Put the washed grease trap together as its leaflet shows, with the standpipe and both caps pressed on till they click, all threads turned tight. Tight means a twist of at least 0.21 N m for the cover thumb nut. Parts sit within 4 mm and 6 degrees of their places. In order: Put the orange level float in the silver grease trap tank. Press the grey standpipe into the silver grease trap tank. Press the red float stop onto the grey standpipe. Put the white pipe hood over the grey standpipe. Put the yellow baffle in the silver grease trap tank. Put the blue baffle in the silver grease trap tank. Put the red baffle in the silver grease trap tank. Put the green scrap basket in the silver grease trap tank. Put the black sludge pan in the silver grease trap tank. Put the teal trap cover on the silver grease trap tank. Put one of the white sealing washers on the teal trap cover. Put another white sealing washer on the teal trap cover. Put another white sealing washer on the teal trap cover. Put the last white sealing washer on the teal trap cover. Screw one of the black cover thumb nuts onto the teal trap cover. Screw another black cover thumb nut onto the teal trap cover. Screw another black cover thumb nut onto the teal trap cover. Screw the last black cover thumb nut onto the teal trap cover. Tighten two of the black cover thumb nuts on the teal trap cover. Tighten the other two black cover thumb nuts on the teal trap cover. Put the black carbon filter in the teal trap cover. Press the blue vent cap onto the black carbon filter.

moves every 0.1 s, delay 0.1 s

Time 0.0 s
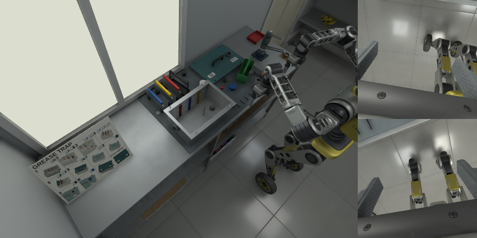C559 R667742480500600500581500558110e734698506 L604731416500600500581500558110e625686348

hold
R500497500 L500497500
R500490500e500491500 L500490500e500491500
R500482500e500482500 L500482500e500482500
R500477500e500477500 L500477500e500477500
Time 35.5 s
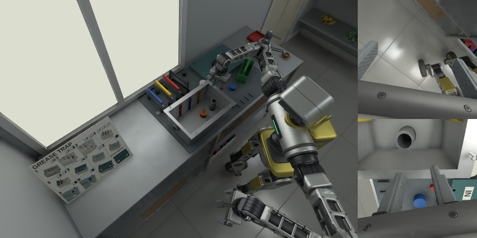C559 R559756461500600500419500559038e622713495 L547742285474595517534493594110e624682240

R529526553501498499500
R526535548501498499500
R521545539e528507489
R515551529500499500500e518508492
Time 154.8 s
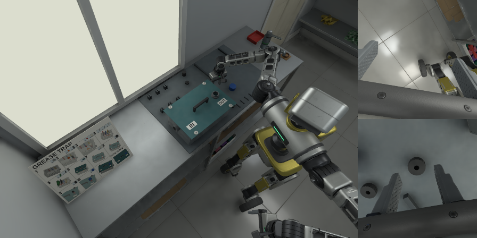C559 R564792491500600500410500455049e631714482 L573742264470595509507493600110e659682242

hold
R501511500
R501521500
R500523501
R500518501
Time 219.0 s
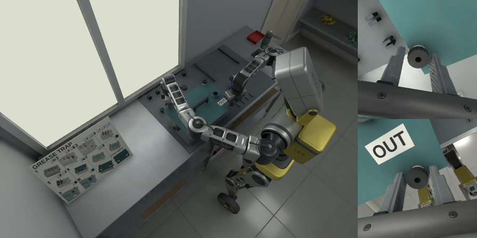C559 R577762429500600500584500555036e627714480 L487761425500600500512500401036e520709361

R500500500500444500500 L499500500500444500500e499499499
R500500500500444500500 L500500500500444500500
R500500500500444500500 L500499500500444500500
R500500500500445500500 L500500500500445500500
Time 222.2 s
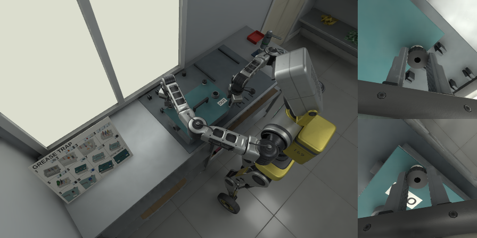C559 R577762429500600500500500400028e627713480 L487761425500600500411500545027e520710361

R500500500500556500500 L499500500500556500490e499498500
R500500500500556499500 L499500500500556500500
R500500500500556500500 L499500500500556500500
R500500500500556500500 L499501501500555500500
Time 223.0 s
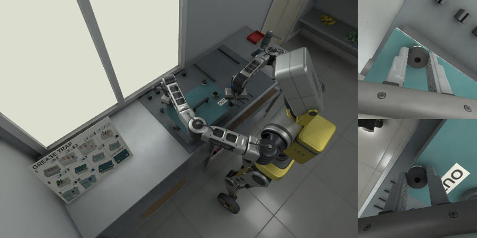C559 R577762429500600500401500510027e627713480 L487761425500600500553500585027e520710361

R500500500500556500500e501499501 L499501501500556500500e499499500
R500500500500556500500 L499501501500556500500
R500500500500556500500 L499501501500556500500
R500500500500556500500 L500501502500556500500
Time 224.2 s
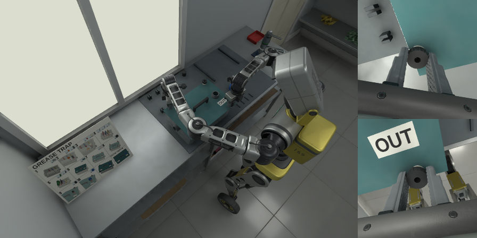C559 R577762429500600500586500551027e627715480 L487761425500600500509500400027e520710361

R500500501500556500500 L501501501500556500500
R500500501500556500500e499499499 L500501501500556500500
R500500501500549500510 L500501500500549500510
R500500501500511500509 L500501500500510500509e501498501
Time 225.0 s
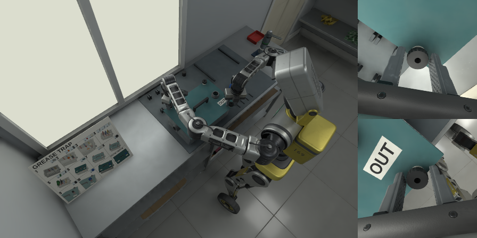C559 R577762429500600500599500514036e627715480 L487762425500600500471500404036e520710361

R500500500500445500500 L500500500500444500500
R500500500500446500500e499496500 L500499500500445500500
R500500500500446500500 L500500500500445500500e501500501
R500499500500445500500 L500500500500444500500
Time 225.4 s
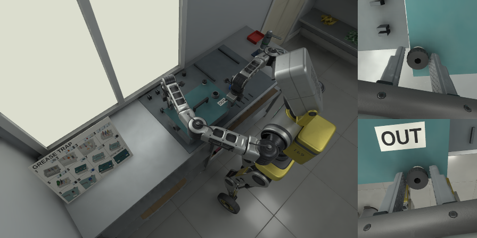C559 R577762429500600500558500582036e627714480 L487762425500600500551500414036e520710361

R500499500500445500500 L500499500500444500500
R500501500500446500500 L500502500500444500500
R499500500500446500500 L500500500500445500500e499499499
R500500500500445500500 L501500500500445500500
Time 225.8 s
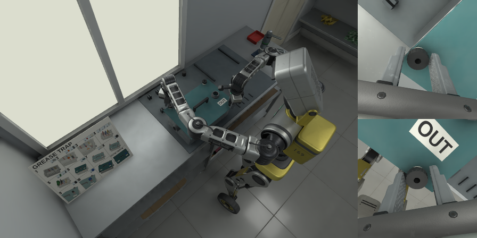C559 R576762429500600500480500598036e627714480 L487762425500600500598500480036e520710361

R500500500500445500500 L500499500500444500500
R500500500500446500500 L500500500500444500500e500499500
R500500500500446500500 L500500500500444500500
R501500500500445500500 L500500500500445500500
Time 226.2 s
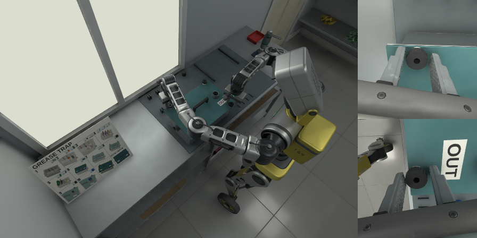C559 R576762429500600500415500553036e627713480 L487761425500600500581500558036e520710361

R501501500500445500500 L500501500500445500500
R500500500500446500500 L500500500500444500500e499499499
R499500500500446500500 L500500500500444500500
R500499500500445500500e500498500 L500499500500445500500
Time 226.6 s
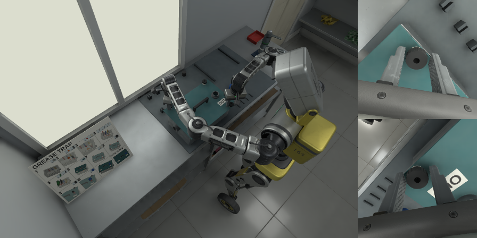C559 R577762429500600500403500475036e627714480 L487762425500600500512500599036e520710361

R500499500500445500500 L500500500500445500500
R500500500500446500500 L500500500500444500500
R500501500500446500500 L500501500500444500500e499499499
R500500500500445500500 L500500500500444500500
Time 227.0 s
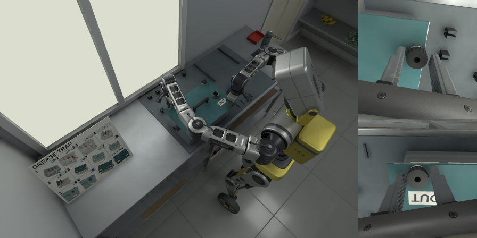C559 R577762429500600500452500413036e627713480 L487761425500600500435501576036e520710361

R500500500500445500500e502496502 L500499500500444500500
R500500500500445500500 L500500500500445501500
R500500500500453500484 L500501500500452501484
R500500500500491500500 L500500500500490500500
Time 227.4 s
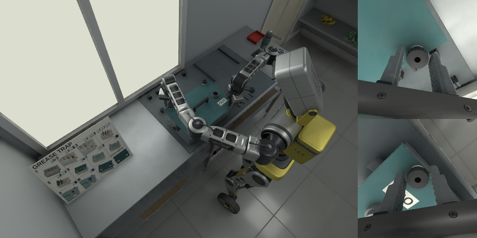C559 R577762429500600500530500405033e627712480 L487762425500600500400500505036e520710361

R499500500500531500500 L500500500500532500500
R499500500500550500500 L500500500500552500500e499498500
R499500500500554500491 L500500500500555500500
R500500501500555500500e501498501 L499500500500555500500
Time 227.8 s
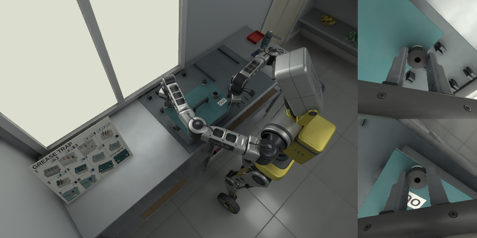C559 R577762429500600500488500401026e627713480 L487762425500600500411500546027e520710361

R500500501500554500500 L499500500500555500490e499499500
R500500501500554500500 L499500500500555500500
R500500501500555500500 L499500500500556500500
R499500501500555500500 L499500500500556500500
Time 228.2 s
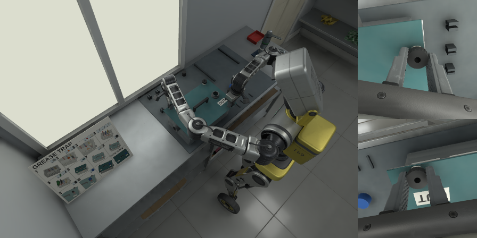C559 R577762429500600500420500440026e627712480 L487762425500600500474500596027e520710361

R499500501500554500500 L499500500500555500500
R500500501500554500500 L499500501500555500500e500497501
R500500501500554500500 L499500501500555500500
R500500501500554500500 L499500501500555500500
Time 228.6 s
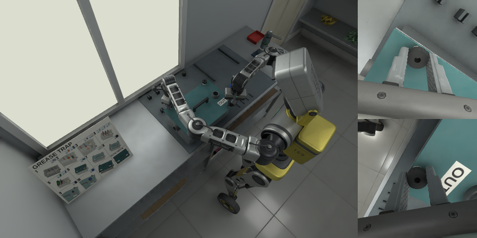C559 R577762429500600500401500517026e627713480 L487762425500600500553500585027e520710361

R500500501500554500500 L499500501500555500500
R500500501500554500500 L499500502500556500500e500498501
R500500501500554500500 L499500502500556500500
R500500501500554500500e500499500 L499500502500555500500
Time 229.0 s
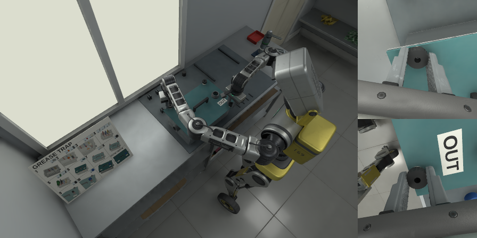C559 R577762429500600500444500583026e627714480 L487762425500600500598500518027e520710361

R500500501500554500500 L500500502500555500500
R500500500500554500500 L500500502500556500500
R500500500500555500500 L500500502500556500500
R500500501500555500500e500500500 L500500500500556500500e499498499
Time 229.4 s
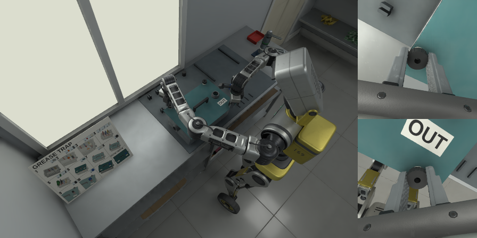C559 R577762429500600500520500598026e627714480 L487762425500600500580500440026e520710361

R500500501500556500500 L499500500501556500490
R500500501500557500500 L498500500500556500490
R499500501500554500500e501499501 L498500500500553501500
R499500501500535500490 L499500501500535501500
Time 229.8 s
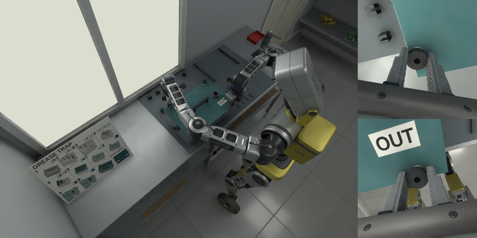C559 R577762429500600500584500555029e627715480 L487762425500600500514499401027e520710361

R500500500500514500490 L500500501500515500490
R500500499500503500490 L500500501500505500490
L500500501501502500490
hold
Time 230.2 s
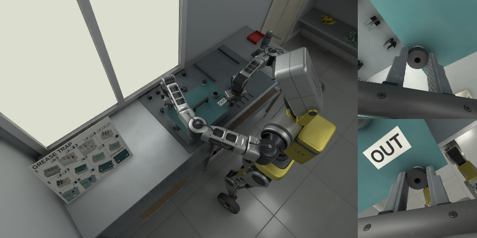C559 R577762429500600500593500536027e627714480 L487762425500600500493499400027e520710361

hold
R500500500499516500500 L500500501500517500500
R500500500499529500500 L500500501500530500500
R500500500500522500500 L501500501501523500500
hold
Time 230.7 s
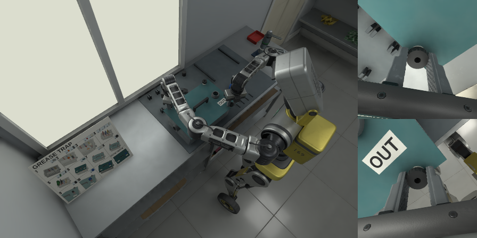C559 R577762429500600500599500516027e627715480 L487762425500600499472499404027e520710361

hold
hold
R500500500500503500516 L500500501500500499515
hold
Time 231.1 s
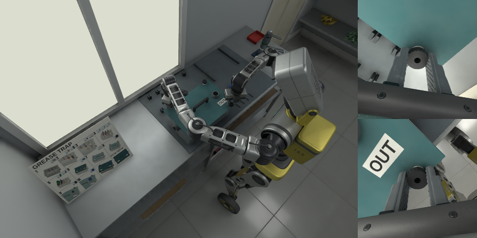C559 R577762429500600500599500511026e627715480 L487762425500600500465500406026e520710361

L500500500500499500500
hold
R500491500500500500500e500501500 L501488496e498491496
R500474500e499484500 L503466492e497479490
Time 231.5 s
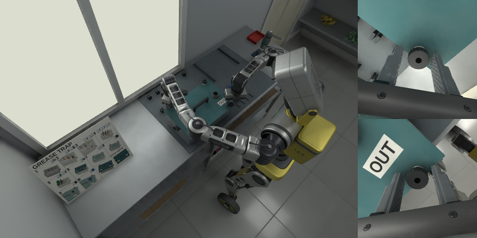C559 R577762429500600500600500509042e627715480 L487762425500600500465500406041e520710361

R500471499e498480500 L506451485e495476483
R500484499 L511450475
R500496500 L513456470
L512461469
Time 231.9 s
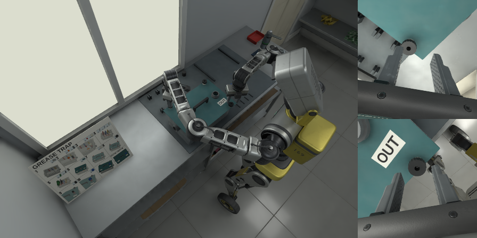C559 R577753429500600500600500509042e626710480 L490744419500600500465500406041e518701353

L510472477
L505487489
hold
hold
